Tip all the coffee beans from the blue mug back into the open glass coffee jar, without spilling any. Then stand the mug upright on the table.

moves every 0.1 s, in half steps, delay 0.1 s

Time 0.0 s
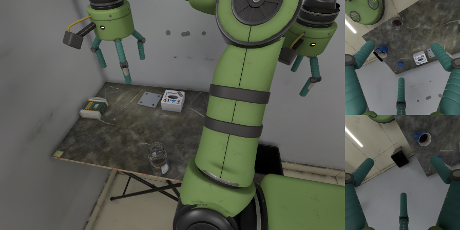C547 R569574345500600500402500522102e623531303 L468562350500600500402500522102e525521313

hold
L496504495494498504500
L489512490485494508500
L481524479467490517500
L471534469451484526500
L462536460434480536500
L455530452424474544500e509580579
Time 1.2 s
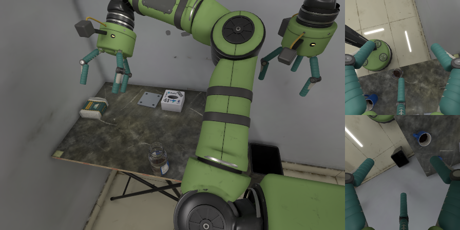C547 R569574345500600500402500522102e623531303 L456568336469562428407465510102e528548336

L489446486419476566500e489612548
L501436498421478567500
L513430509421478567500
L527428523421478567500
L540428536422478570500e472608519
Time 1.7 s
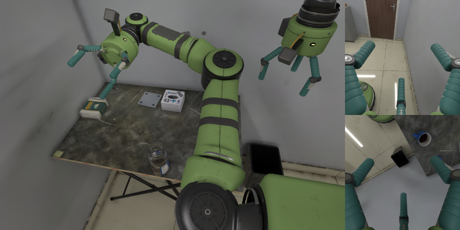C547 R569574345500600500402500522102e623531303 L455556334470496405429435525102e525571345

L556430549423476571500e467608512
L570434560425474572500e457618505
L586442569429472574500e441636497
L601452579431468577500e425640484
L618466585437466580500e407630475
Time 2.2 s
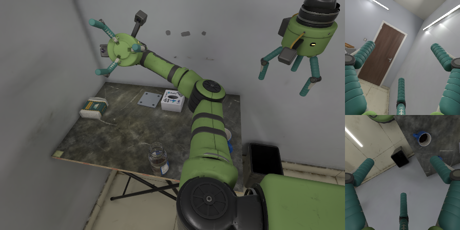C547 R569574345500600500402500522102e623531303 L470541347508437423462427556102e515596346

L634480589445460582500e398604471
L647498586455458585500e396574470
L657514580466454588500e398546471
L662532574481454591500e400520472
L662550565495454594500e400496476
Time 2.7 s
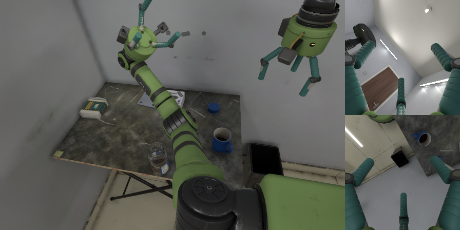C547 R569574345500600500402500522102e623531303 L500540364567440456486431571102e495611340

L658568551512458596500e412474484
L650580540525462596500e419458488
L638592528540472594500e431442494
L623602518549482592500e445434499
L603612510557494590500e457428501
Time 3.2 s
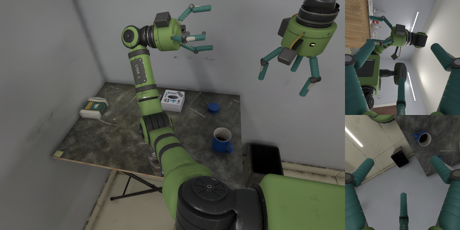C547 R569574345500600500402500522102e623532303 L528555373596496471515422561102e479603338

L584618502560504589500e470428502
L567624496561516587500e479424505
L551630492558524588500e490428506
L539632490554532588500e503426511
L527632491547534589500e512422513
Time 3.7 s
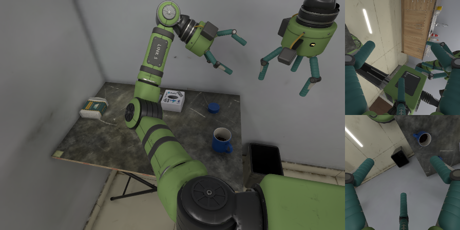C547 R569574345500600500402500522102e623531303 L544581373574563478567430526102e476589339

L518622496540532588500e525420513
L511606501535526585500e537416515
L505582507531518576500e548428516
L505560512525510565500e550434512
L503540513522504549500e545448509
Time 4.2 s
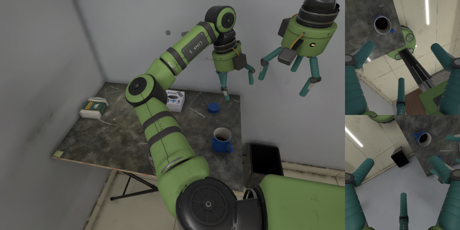C547 R569574345500600500402500522102e623532303 L548604373521597491598479496102e483573342

L502524510516502535500e533462506
L501512507511500522500e521474502
hold
hold
hold
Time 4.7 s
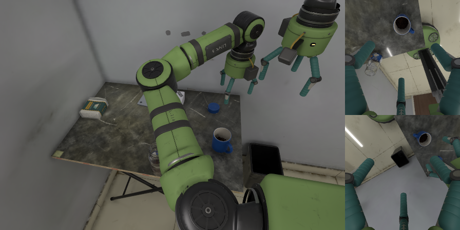C547 R569574345500600500402500522102e623532303 L548608374500600500600500494102e488568343

hold
L500500500
R500506500 L500506500
R500518500e500516500 L499518502e498518499
R500532500e500532500 L499532502e498534499
R500548500e500548500 L500548500e500550500
R499558502e502554501 L500558500e498556499
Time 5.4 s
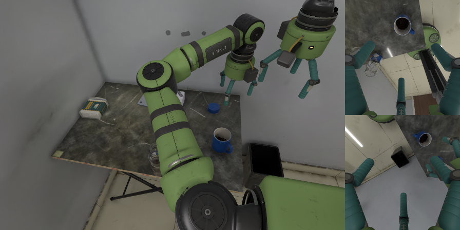C547 R569577345500600500402500522102e623536303 L548611374500600500600500494102e488572343

R500566500e504558502 L500566500e497560501
R500566500e504558502 L500566500e497560501
R500558500e502556501 L500558500e498558499
R500554500e500554500 L500554500e500554500
R500552500e500554500 L500552500e500554500
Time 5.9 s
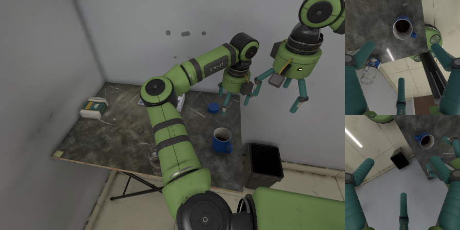C547 R569590345500600500402500522102e623547304 L548624374500600500600500494102e488584343

R500554500e500554500 L500556500e500554500
R500552500e500554500 L500554500e500554500
R500554500e500554500 L500554500e500554500
R500554500e500554500 L500554500e498554499
R500554500e500554500 L500554500e498554499
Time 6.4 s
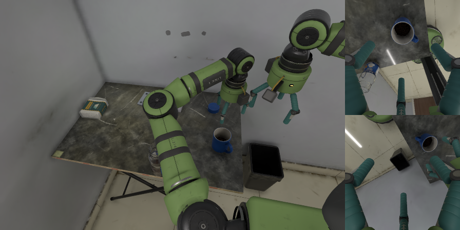C547 R569601345500600500402500522102e623559304 L548635375500600500600500494102e488595343

R500554500e500554500 L500552500e500554500
R500552500e500554500 L500550500e500552500
R500552500e500554500 L500550500e500552500
R500552500e500554500 L500552500e500552500
R500552500e500554500 L500552500e500554500
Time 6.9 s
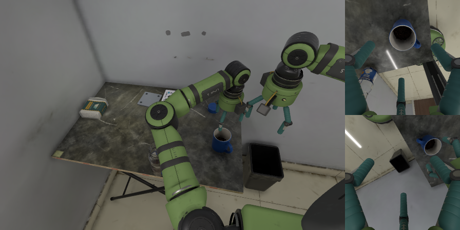C547 R569612345500600500402500522102e623570304 L548646375500600500600500494102e488606343

R500550500e498552499 L500550500e500552500
R500542500e496550498 L500544500e501548498
R500530500e496540495 L500532500e501538498
R500516500
hold
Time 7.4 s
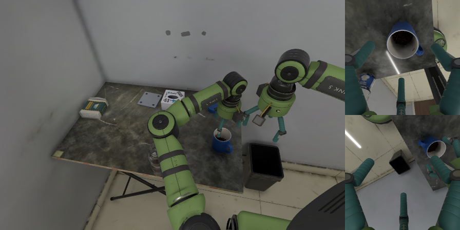C547 R569621345500600500402500522102e623579303 L548656375500600500600500494102e488615343

hold
hold
hold
L500514500
L500526500
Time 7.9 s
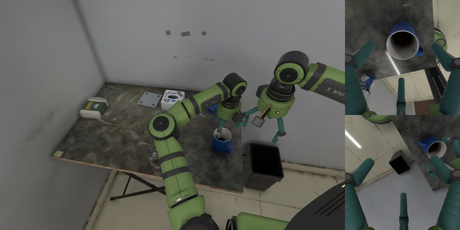C547 R569621345500600500402500522102e623579303 L548656375500600500600500494102e488615343

L500546500
L500558500
L500562500
L500556500
L500542500
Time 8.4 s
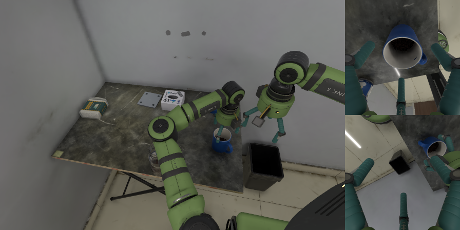C547 R569621345500600500402500522102e623579303 L548666375500600500600500494102e487620343

L500528500
hold
L500506500
hold
hold
L500500500500500500460
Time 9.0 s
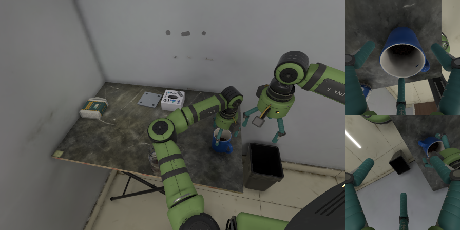C547 R569621345500600500402500522102e623579303 L548670375500600500600500494102e486622343

L500500500500500500460
L500500500500500500460
L500500500500500500460
L500500500500500500490
L500500500500500500490
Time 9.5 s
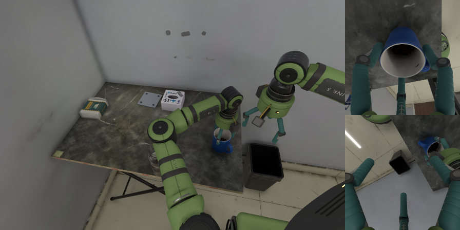C547 R569621345500600500402500522102e623579303 L548670374500600500600500494077e486622343

L500494500500500500490
L500484500
L496462498501500498500
L491436495
L479412489501500489500
L460394482502498479500
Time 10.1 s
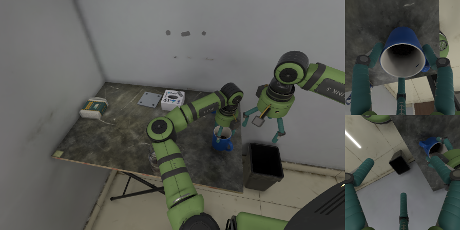C547 R569621345500600500402500522102e623579303 L547662374501600500600499494077e485619342

L440392476502494465500
L425400471502492456500
L418414467502492452500
L413426464503492450500
L409436463503494450500
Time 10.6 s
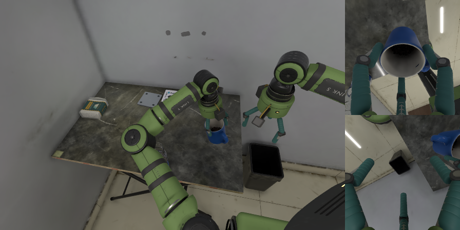C547 R569622345500600500402500522102e623579303 L533642368530595503595470498077e463618330

L407448462503492450500
L407456462502492452500
L410464461502492452500
L412472462502492452500
L415480464505494451500
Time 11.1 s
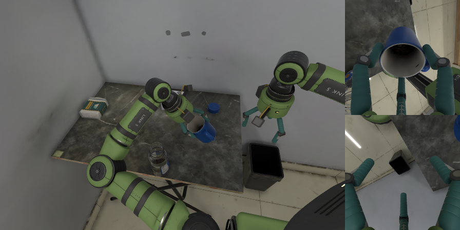C547 R569622345500600500402500522102e623579303 L512633360564577508577436502077e443624308

L416486466505492451500
L420490468505492451500
L423496470503492450500
L427504472503492450500e478512397
L432510474503492450500
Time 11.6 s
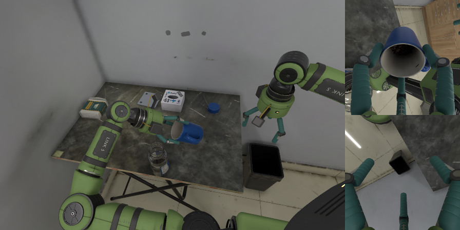C547 R569621345500600500402500522102e623579303 L497632354584552513552415503077e435627282

L438516475503492450500
L449520481503494454500
L461522485502494461500
L473518491502496470500
L483514494500496478500
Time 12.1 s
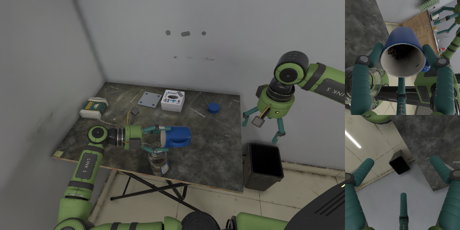C547 R569621345500600500402500522102e623579303 L487636350595524519524403503077e434630270

L491508495501498485500
hold
hold
hold
hold
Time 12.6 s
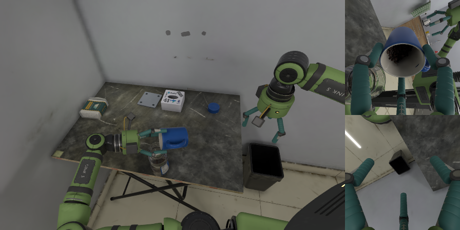C547 R569621345500600500402500522102e623579303 L486638350596518520517402503077e434630268

hold
hold
hold
L503498499
hold
